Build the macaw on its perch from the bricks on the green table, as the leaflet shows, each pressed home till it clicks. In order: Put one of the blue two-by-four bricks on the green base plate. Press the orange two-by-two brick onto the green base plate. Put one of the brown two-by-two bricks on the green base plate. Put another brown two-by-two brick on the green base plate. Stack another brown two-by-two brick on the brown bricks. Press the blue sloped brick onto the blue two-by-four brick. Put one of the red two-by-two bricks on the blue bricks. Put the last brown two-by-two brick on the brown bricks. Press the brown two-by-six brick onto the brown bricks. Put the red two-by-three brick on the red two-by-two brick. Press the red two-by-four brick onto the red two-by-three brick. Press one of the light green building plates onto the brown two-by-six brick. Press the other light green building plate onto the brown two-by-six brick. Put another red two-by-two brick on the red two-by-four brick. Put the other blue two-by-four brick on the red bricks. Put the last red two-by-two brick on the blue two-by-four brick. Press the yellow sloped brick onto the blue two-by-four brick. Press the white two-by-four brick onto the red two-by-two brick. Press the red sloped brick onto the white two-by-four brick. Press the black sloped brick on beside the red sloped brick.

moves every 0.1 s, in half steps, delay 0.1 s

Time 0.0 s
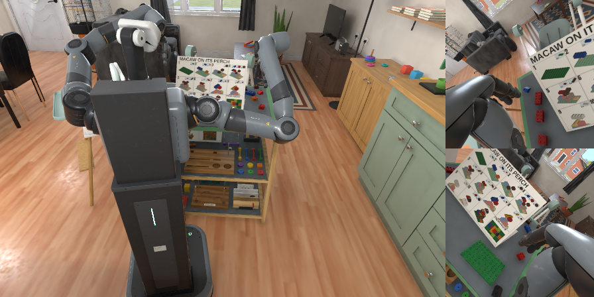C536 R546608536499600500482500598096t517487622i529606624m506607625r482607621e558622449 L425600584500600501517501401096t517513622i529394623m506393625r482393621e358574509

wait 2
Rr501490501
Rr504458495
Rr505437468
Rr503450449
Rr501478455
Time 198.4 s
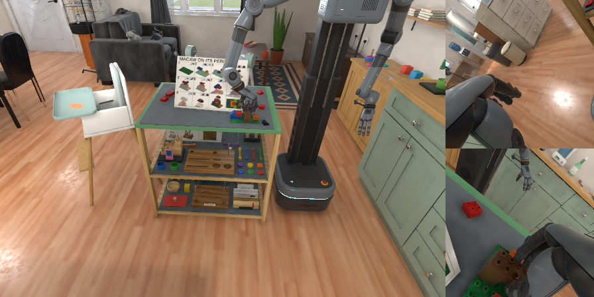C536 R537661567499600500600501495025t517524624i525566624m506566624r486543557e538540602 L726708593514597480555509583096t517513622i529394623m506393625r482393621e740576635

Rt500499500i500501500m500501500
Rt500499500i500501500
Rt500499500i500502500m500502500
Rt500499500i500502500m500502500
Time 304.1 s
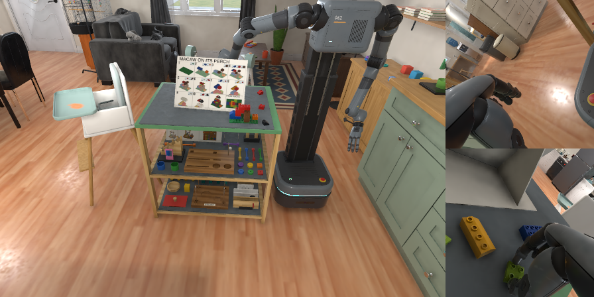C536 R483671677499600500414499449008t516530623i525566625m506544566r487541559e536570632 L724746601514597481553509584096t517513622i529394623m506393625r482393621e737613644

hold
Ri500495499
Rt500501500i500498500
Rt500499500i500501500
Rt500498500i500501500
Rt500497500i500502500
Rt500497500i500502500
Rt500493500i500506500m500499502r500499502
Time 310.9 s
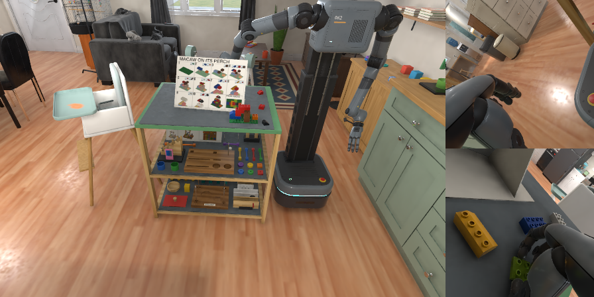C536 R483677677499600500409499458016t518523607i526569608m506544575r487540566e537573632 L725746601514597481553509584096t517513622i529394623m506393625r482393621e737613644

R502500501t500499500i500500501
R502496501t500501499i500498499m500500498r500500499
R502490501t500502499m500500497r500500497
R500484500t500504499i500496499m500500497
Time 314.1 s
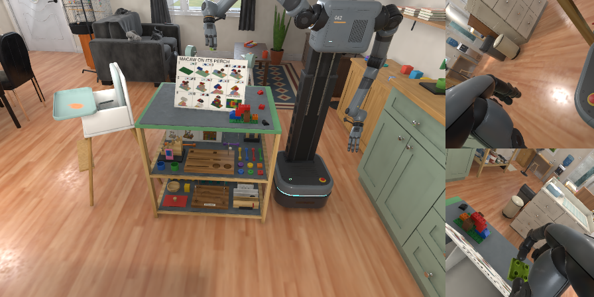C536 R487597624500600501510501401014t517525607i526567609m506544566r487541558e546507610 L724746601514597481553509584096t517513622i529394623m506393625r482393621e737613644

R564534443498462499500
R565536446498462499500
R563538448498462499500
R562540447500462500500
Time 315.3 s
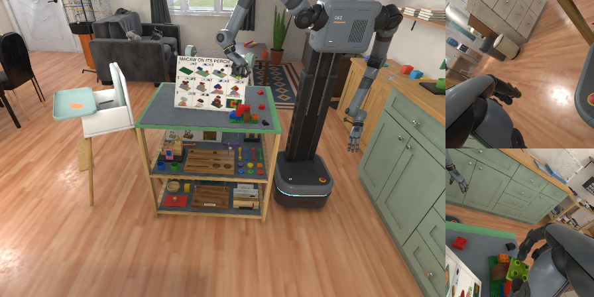C536 R525625586500600500580500440014t518525608i526567609m506544566r487542557e550503607 L724746601514597481553509584096t517513622i529394623m506393625r482393621e737613644

R531560432499470502500
R526562432499472502500
R520562435500476500500
R515560439500480500500
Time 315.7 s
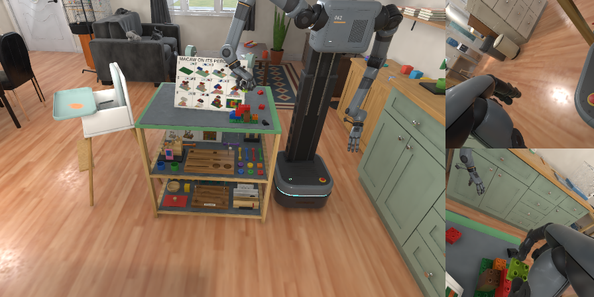C536 R532639572500600500592500460014t518525608i526567609m506544566r487542557e542514607 L724746601514597481553509584096t517513622i529394623m506393625r482393621e737613644

R510552447499482502500
R509544456497486501500
R508534465498490499500
R508526472500494500500
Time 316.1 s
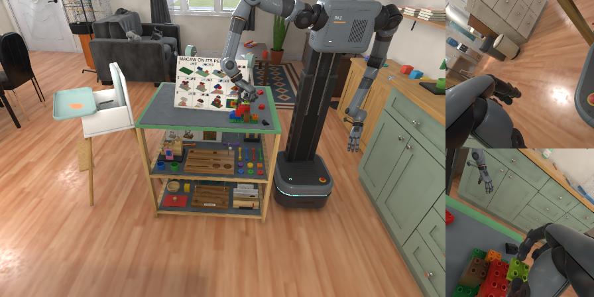C536 R534650561500600500596500472014t518525608i526567609m506544566r487542557e534531610 L724746601514597481553509584096t517513622i529394623m506393625r482393621e737613644

R504516482499496502500
R502510489
R500504496500498500500
hold
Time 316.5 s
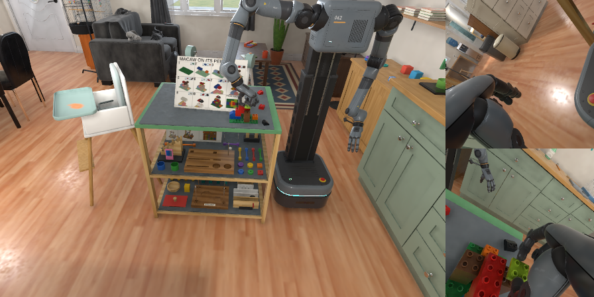C536 R535653557500600500597500474014t518525608i526567609m506544566r487542557e532539612 L724746601514597481553509584096t517513622i529394623m506393625r482393621e737613644

hold
hold
R503502499506492499500
R504504498509486496500
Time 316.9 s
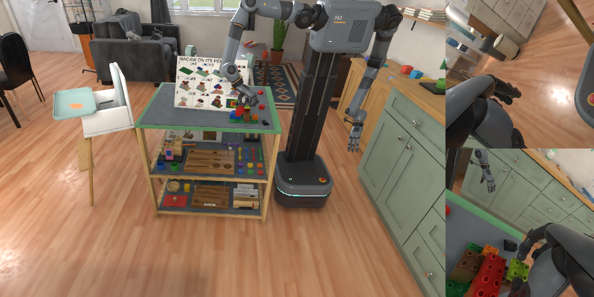C536 R535653557500600501597500475014t518525608i526567609m506544566r487542557e532540612 L724746601514597481553509584096t517513622i529394623m506393625r482393621e737613644

R502504497507488497500
R501504498504494498500
R502510501503498499500
R501518503t500504499
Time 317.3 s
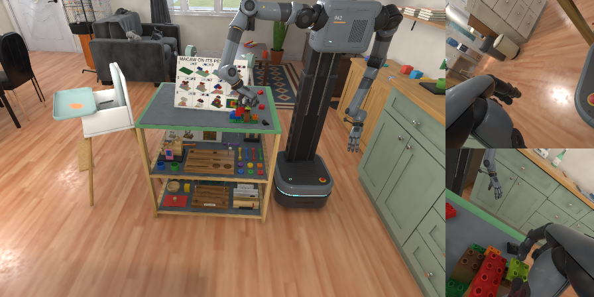C536 R536654557502600505598499483014t518525608i526567609m506544566r487542557e531545611 L724746601514597481553509584096t517513622i529394623m506393625r482393621e737613644

R501520503
R501520503
R498520503
R500518504
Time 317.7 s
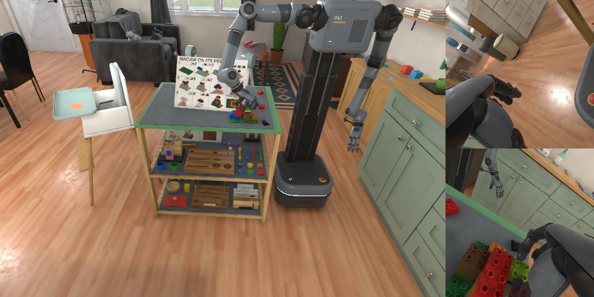C536 R536659558502600506598499483014t518525608i526567609m506544566r487542557e531549611 L724746601514597481553509584096t517513622i529394623m506393625r482393621e737613644

R501512503
hold
R503512502
R505512503
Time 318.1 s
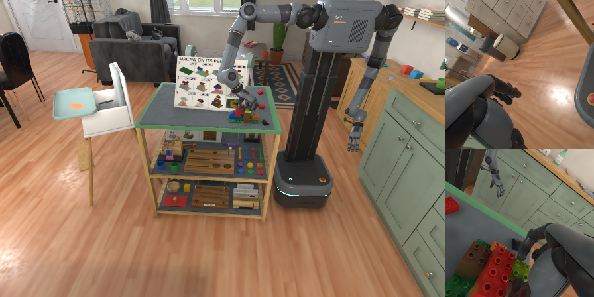C536 R535659558502600505598499483014t518525607i526567608m506544566r487542557e531550611 L725746602514597481553509584096t517513622i529394623m506393625r482393621e737613644

R501512503
R496512502
R498512503
R503512502
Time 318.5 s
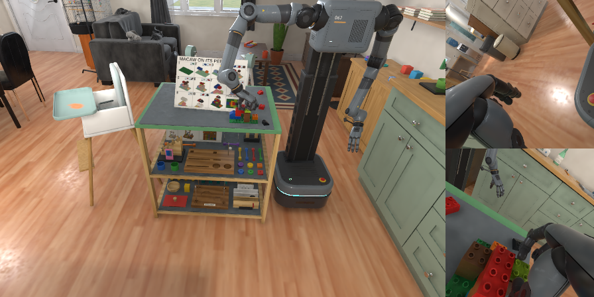C536 R535660558502600505598499483014t518525607i526567608m506544566r487542557e531550611 L725746601514597481553509584096t517513622i529394623m506393625r482393621e737613644

R503516502
R502518501
R502514501
R502510501
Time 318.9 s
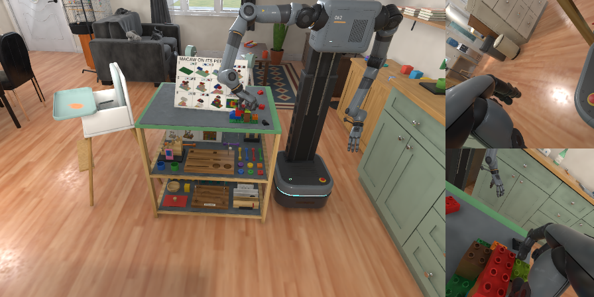C536 R535660558502600505598499483014t518525607i526567608m506544566r487542557e531551611 L725746602514597481553509584096t517513622i529394623m506393625r482393621e737613644

hold
hold
hold
R500502500
R500496500
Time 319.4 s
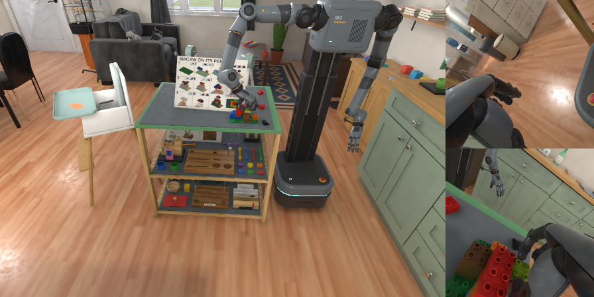C536 R535660558502600505598499483014t518525607i526567608m506544566r487542557e531550611 L725746602514597481553509584096t517513622i529394623m506393625r482393621e737613644

R500496500503502499500
R497496501504504498500
hold
R500502500
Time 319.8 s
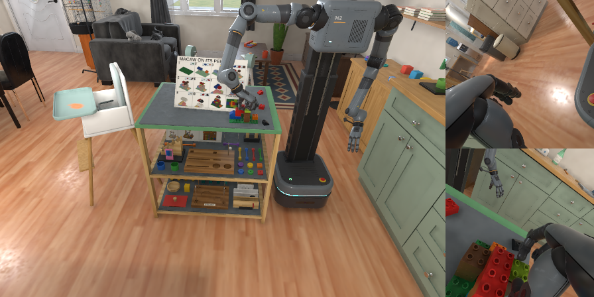C536 R535659558503600507598499481014t517525608i526566609m506544566r487542557e531550611 L724746601514597481553509584096t517513622i529394623m506393625r482393621e737613644

R501506503
R500510504
hold
hold
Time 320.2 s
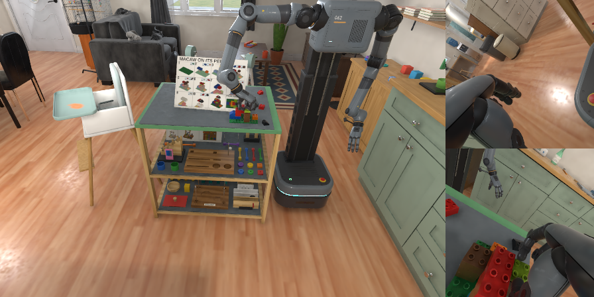C536 R535660558503600507598498481014t517525608i526567609m506544566r487542557e531551611 L725746601514597481553509584096t517513622i529394623m506393625r482393621e737613644

R498506503
R496506502
R501506503
R505506503
R502506504
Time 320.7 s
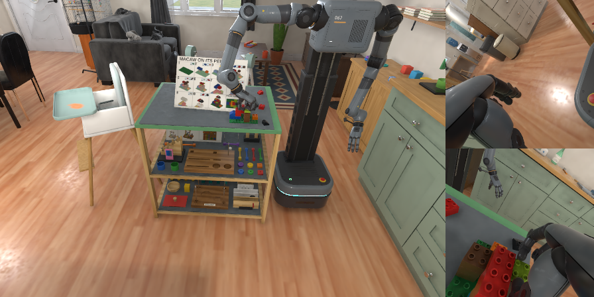C536 R535660558503600507598499481014t517525608i526567608m506544566r487542557e531551611 L725746601514597481553509584096t517513622i529394623m506393625r482393621e737613644

R498508503i500497499
R499510502
R500514500
R500510500
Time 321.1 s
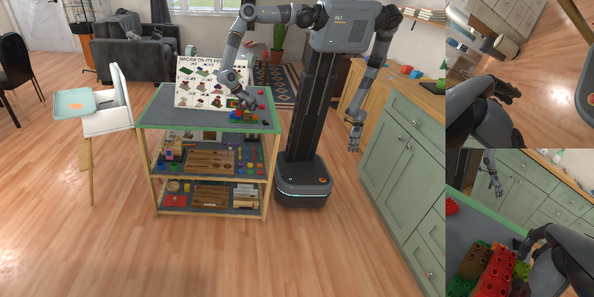C536 R535660558503600507598499481014t517525607i526567608m506544566r487542557e531551611 L725746601514597481553509584096t517513622i529394623m506393625r482393621e737613644

R500504500
hold
hold
hold
Rt500503499
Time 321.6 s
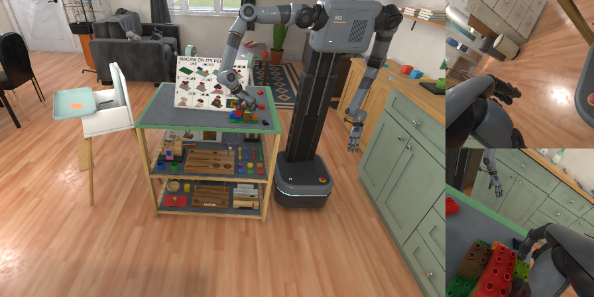C536 R535660558503600507598499481014t518525607i526567608m506544566r487542557e531551611 L724746601514597481553509584096t517513622i529394623m506393625r482393621e737613644

Rt500501500i500499500
Rt500499500i500501500
Rt500498500
Rt500497500i500503500
Rt500497500i500503500
Rt500494500i500506500m500500501r500499501
